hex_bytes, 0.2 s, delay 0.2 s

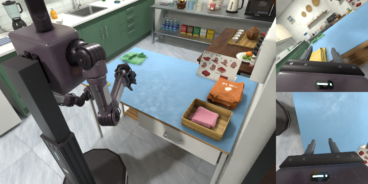R -84 802 1050, 21 91 34, 49 -40 77, 46. L -358 883 1166, 62 0 78, 59 66 -47, 65. Base. Camera 1739, -4 63 77, 100 6 0

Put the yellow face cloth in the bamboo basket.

8008008008008008009557AC80F72A8137F898F602800800800
